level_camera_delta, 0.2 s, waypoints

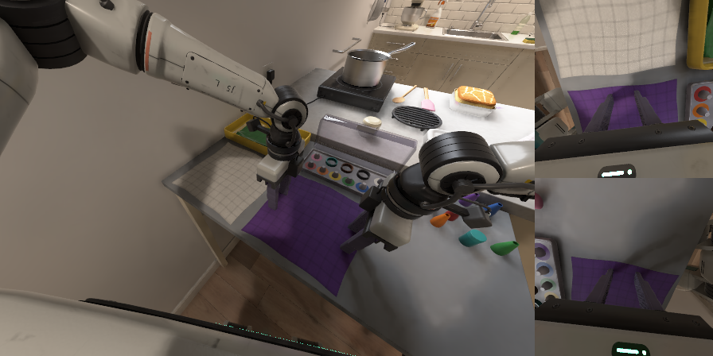R 197 406 177, -12 99 8, -55 0 -83, 50. L 32 407 292, 0 100 0, 56 0 83, 49. Base. Head 10 48. Camera 424, 0 74 67, 100 0 0

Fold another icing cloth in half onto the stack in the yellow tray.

R499504500500500500500 L500504500 B500500501 E499497
